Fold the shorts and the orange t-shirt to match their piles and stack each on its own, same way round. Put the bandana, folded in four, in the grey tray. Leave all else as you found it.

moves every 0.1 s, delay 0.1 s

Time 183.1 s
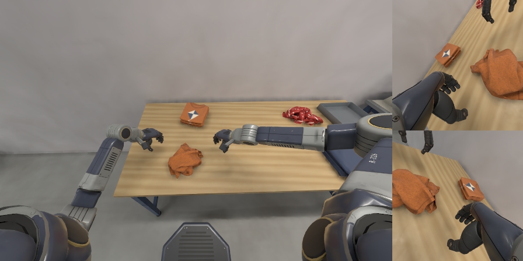C549 R536648352500600500445500583052t515513625i521580626m504580626r487581622l472582610e610558297 L449648354500600501442500419052t515487624i521420626m504420625r487419621l473417609e412621263 E500549

R494505485500486500500 L499504485500513500500
R496504487500489501500 L499504488499511499500
R497502491500492501500e493491505 L499502491499508499500
R499501495500496500500e496496503 L499501495500504500500
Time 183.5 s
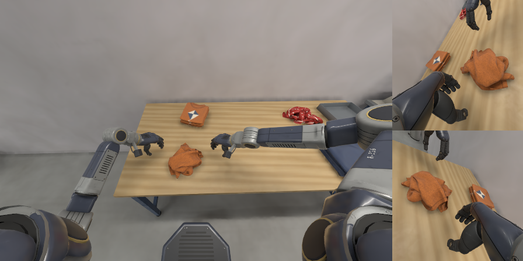C549 R534650346500600500430500571052t515513625i521580626m504580626r487581622l472582610e608552299 L449651348500600500427501432052t515487624i521420626m504420625r487419621l473417609e410621260 E500549

Re499499501
hold
L501499499
hold
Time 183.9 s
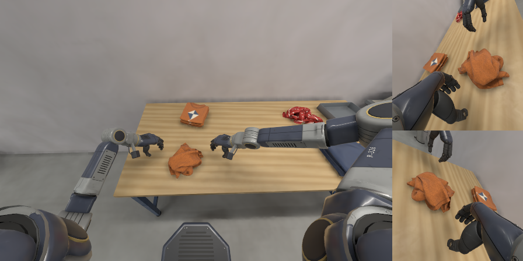C549 R533651345500600500427500568052t515513625i521580626m504580626r487581622l472582610e607551299 L448651347500600500424501434052t515487624i521420626m504420625r487419621l473417609e410621259 E500549

Lt500503500i500496500m500498500r500501500
Lt500510501i501488501m500492501r500513496l501507500
Lt500519500i502484500m501483501r501531480l503526493
Lt500521498i502481498m502479500r502538456l506541474
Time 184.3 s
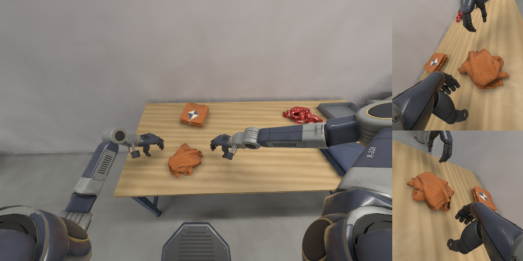C549 R533651345500600500427500569052t515513625i521580626m504580626r487581622l472582610e607551299 L449651347500600500425500434061t515491625i521414626m504417626r487423620l473419609e410621260 E500549

Lm502483499r502523453l505533455
Li501493498r501507470l502514463
Ll501502481
Lt500501500i500499500l501500496
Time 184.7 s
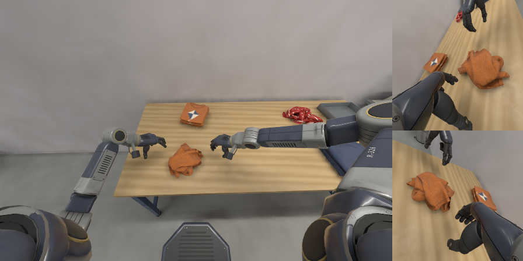C549 R533651345500600500427500569052t515513625i521580626m504580626r487581622l472582610e607551299 L449651347500600500425500434096t515511623i524395624m506395626r490460570l479462567e410621260 E500549

Li500499500r500500498l501500498
Ll500500498
Rt500497500i500504501m500502500r500498499
Rt500489500i501512501m501509500r500483493l501492500 Ll500500498
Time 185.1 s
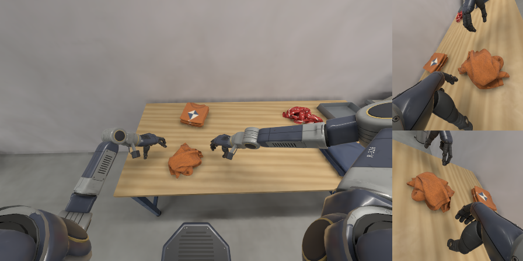C549 R533651345500600500427500569052t515513625i521580626m504580626r487581622l472582610e607551299 L449651347500600500425500434096t515512623i524395625m506394626r490460566l479462562e410621260 E500549

Rt500481500i502520500m502518501r502464474l504471491
Rt500479498i502519498m502522500r502464457l507458470 Ll500499499
Ri502512498m502516499r504480458l505469455
Rr501495476l503489463
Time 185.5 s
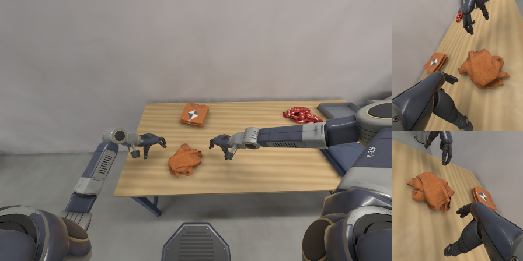C549 R533651345500600500427500569091t515494625i523601626m506598627r489545594l476550598e607551299 L449651347500600500425500434096t515512623i524396625m506394626r490460566l479461560e410621260 E500549

Rm500503499l500499484
Rt500499500r500500495l501500495
Rl500501497
hold
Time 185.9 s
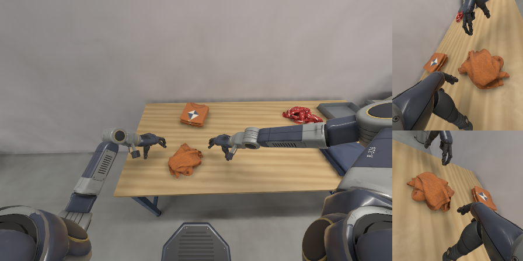C549 R533651345500600500427500569096t515488623i524604625m506606625r490540569l479538562e607551299 L449651347500600500425500434096t515512623i524396625m506394626r490460566l478461560e410621260 E500549

hold
B501499504
B505494516
B512486534
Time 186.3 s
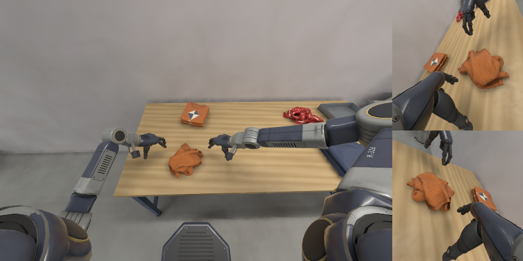C549 R534651345500600500427500569096t515488623i524604625m506607625r490540567l478539559e608551298 L449651347500600500425501434096t515512623i524396625m506394626r490460566l478461560e410621260 E500549

B518479550
B521476559
B522475561
B520477556
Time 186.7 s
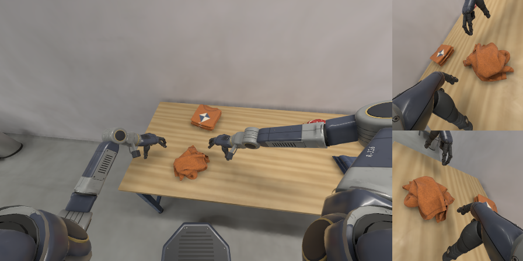C549 R533651346500600500427500569096t515488623i524604625m506607625r490540567l478539559e607551296 L449651347500600500425500434096t515512623i524396625m506394626r490460566l478461560e409621261 E500549

R498498497 B515482545
B509489528
B504496511
hold
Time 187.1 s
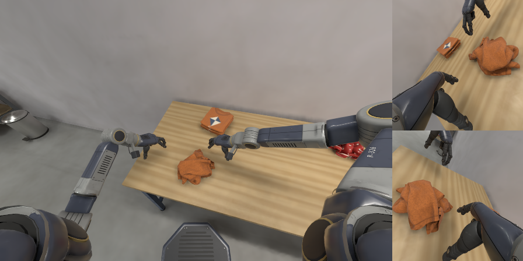C549 R533651345500600500427500569096t515488623i524604625m506607625r490540567l478539559e607551297 L448651346500600500425500434096t515512623i524396625m506394626r490460566l478461560e409621259 E500549

hold
hold
hold
R499499501500499500500t500501500i500498500m500498500e495498504 L505500496500504500500t500499500i500501500m500502499
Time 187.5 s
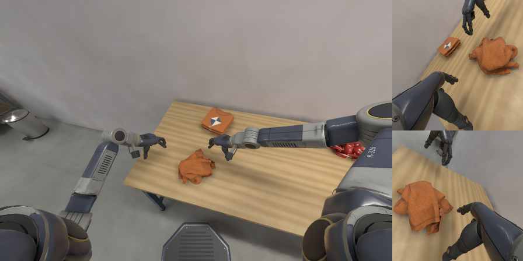C549 R533651345500600500427500569096t515488623i524604625m506607625r490540567l478539559e608551299 L449651347500600500425501434096t515512623i524396625m506394626r490460566l478461560e410621260 E500549

R496497501500497500500t500509501i500490500m500490500e495496504 L509499490500508500500t500490501i500510500m500510499
R493496502500495500500t500513501i500489500m500488500e491495507 L513499484500512500500t500488501i500510500m500512500
R491495504500494500500t500514501i500492499m500488500 L516499481500516500500t500486501i500508499m500513501
R491496505501494500500t500511500i500492499m500488500 L518499481500517500500i500505500m500507501
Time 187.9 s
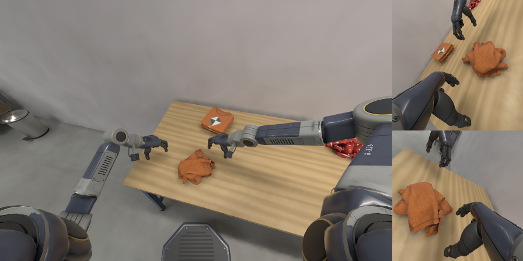C549 R531650347500600500424500565080t515499624i524593626m506596625r490540567l478539559e605550300 L453651342500600500416500446080t515501624i523407626m506405625r490460566l478461560e410621259 E500549

R490497505501493500500t500511500i500494500m500494500r500501499e498508503 L519499482500517500500t500488501i500504501m500506500r500500499l501500499
R490498505500493500500t500503500i500497500e499515503 L519500482500518500500t500497500i500503500m500503500r501500500l501500500
R489498506500493500500t500509500i500495501m500496500e499517503 L518499483500518500500t500498500i500502500m500504500
R489498506500493500500t500499500i500499500m500498500 L517499484500517500500t500501499r500500501
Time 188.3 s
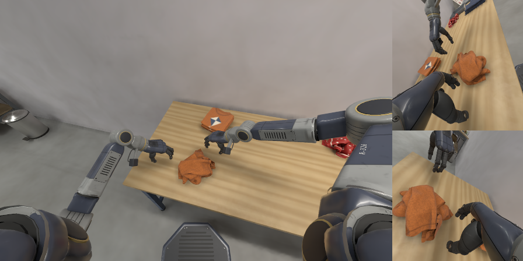C549 R527649349500600500418500557063t515509624i524587625m506588625r490540566l478539559e604552302 L461651334500600500405500470065t515492625i523412626m506412626r490460566l479461560e410621260 E500549

R489499506500494500500 L517500484499517500500t500496500i500501500m500503500r499500500
R489499506500494501500 L517499486499517500500t501479498i500510500m500511498r499500498l500500498
R488499506500493501500 L517500487500517500500t500496500i500500499m500502500r500500499l500500499
R488500507500492500500 L517501488500518500500t500507500i500499499m500497500r500500501l500500501
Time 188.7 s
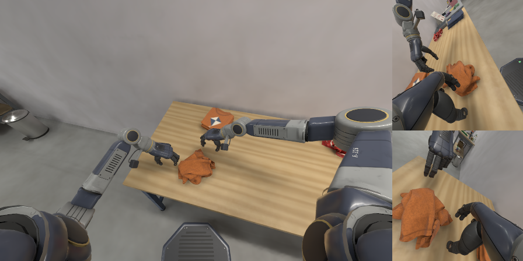C549 R522648353500600500412500548062t515509624i524585625m506586625r490540566l478539559e603559303 L468650328500600500400500495046t516480624i523418626m506420625r490460565l479461559e410619264 E500549

R488501507500492500500 L517502488500518500500l500500501
R488504507501491500500 L516504489500517500500r500500501
R487506508501491500500 L516506489500517500500e502494516
R486508508500491500500 L516508489500517500500
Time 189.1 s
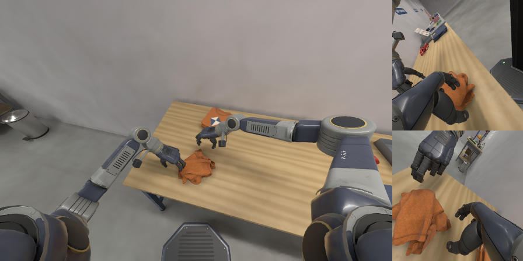C549 R517650356500600500407500536062t515509624i524586625m506586625r490540566l478539559e600567305 L476652324500600500403500522062t515491625i523415625m506415625r490460566l479461560e411618270 E500549

R487509509500490500500 L515510490500517500500
R486511509500490500500 L515511491500517500500
R486512508501491500500e477516509 L515511492500517499500
R489510506501493500500e481511507 L512509494500514499500
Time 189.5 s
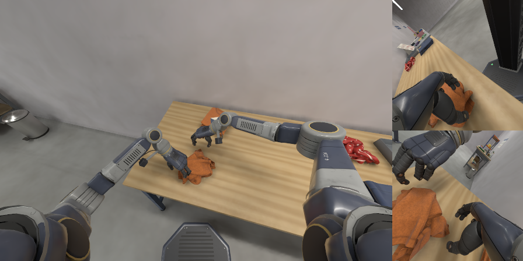C549 R510654360500600499402500522062t515509624i524586625m506586625r490540566l478539559e592576309 L483657320500600500412500547062t515492625i523415625m506415625r490460566l479461560e413616276 E500549

R492506505500495500500 L508507495500509500500
R496503502 L504504496500505500500
hold
L501499499
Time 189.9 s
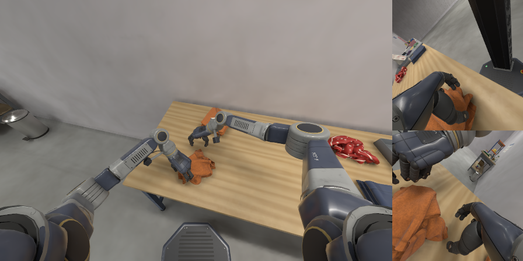C549 R508657362500600499401500516062t515509624i524586625m506586625r490540566l478539559e586579310 L485659318500600500418500558062t515492625i523415625m506415625r490460566l479461560e416615280 E500549

hold
R500500499 L500500499
R500503499 L499503499
R500507499 L500507499
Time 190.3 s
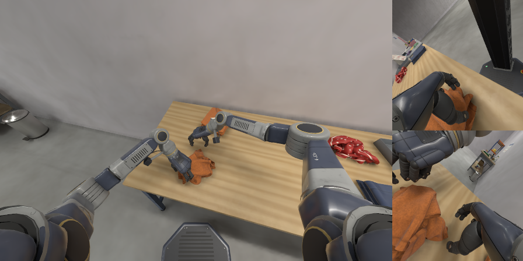C549 R508657362500600500401500516062t515509624i524586625m506586625r490540566l478539559e586579311 L486660318500600500418500558062t515492625i523415625m506415625r490460566l479461560e416615280 E500549

R500512498 L500511499
R500516498501500500500 L499514498
R500518498 L499515498
R500518498 L499515498
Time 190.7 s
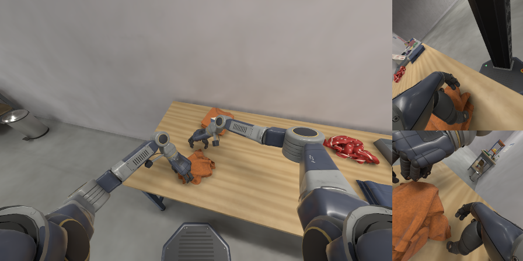C549 R507663362500600500401500516062t515509624i524586625m506586625r490540566l478539559e585583310 L485665318500600500418500558062t515492625i523415625m506415625r490460566l479461560e417616279 E500549

R500518498e492510499 L499515498
R500517498e492509500 L499515499
R500514498 L499512499
R500509498 L500508498
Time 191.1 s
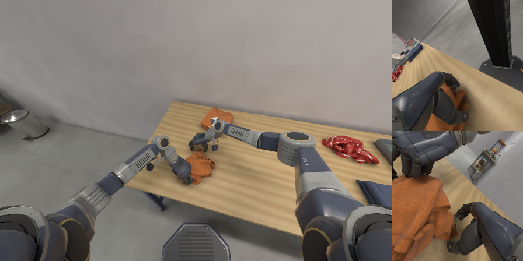C549 R507671362500600500401500516062t515509624i524586625m506586625r490540566l478539559e582588309 L485672318500600500418500558062t515492625i523415625m506415625r490460566l479461560e418618278 E500549

R500504499 L500504498
hold
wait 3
R500500499 L500500499
hold
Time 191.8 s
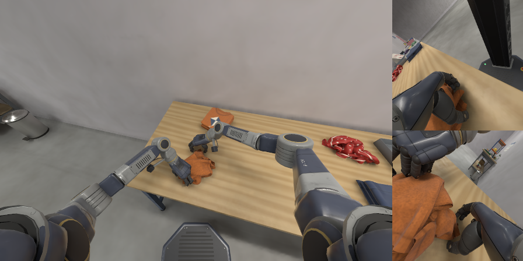C549 R507673362500600500401500516062t515509624i524586625m506586625r490540566l478539559e581590309 L485673318500600500418500557062t515492625i523415625m506415625r490460566l479461560e418619277 E500549

L500501499
hold
R501500499
L500500499
